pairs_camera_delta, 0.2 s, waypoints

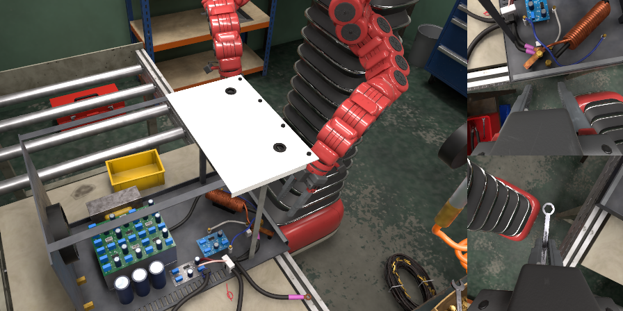R 4 -127 1246, 9 77 63, -63 53 -57, 10. L 139 130 1028, -44 73 52, -40 -68 61, 45. Camera 916, 6 -69 -72

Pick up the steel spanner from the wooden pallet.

R: rotation rx=-0.4 ry=+0.3 rz=+0.4 grip=-10 | L: position x=+0 y=-6 z=-6 rotation rx=-0.4 ry=+0.4 rz=-0.1
